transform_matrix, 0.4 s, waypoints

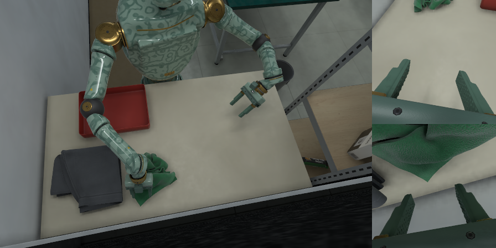R 708 -345 81, 45 -15 -88, 33 95 0, 62. L 525 198 202, 17 -75 -64, -96 0 -27, 71. Base. Camera 836 -250 1136, -32 19 -93, 38 92 6
right matrix: -0.829 0.327 0.455 0.708 0.288 0.945 -0.154 -0.345 -0.480 0.003 -0.877 0.081; gripper: 0.062
left matrix: -0.201 -0.964 0.174 0.525 -0.665 0.004 -0.747 0.198 0.719 -0.266 -0.642 0.202; gripper: 0.071
base: 0.000 0.000 0.000

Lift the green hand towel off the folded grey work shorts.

right matrix: -0.839 0.374 0.396 0.712 0.339 0.928 -0.157 -0.352 -0.426 0.003 -0.905 0.042
left matrix: -0.200 -0.964 0.173 0.525 -0.664 0.004 -0.747 0.198 0.720 -0.265 -0.641 0.202
